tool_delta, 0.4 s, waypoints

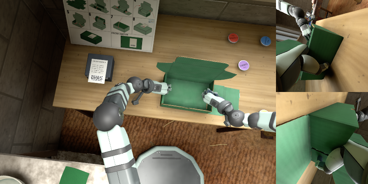R 354 1013 238, 19 64 75, -98 4 21, 0, tips 12 27 91, 17 39 90, 5 39 53, -8 36 47. L 132 1019 249, 26 92 30, -95 20 24, 5, tips 14 -32 103, 17 -50 104, 4 -51 104, -10 -51 101. Base. Camera 1040, 1 97 22, 100 -1 0

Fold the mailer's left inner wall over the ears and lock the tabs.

R501501501499500500500t502512494i501494496m500499499 L503504516505490502495t500491498i500505499m500501500r499500500 B500500500
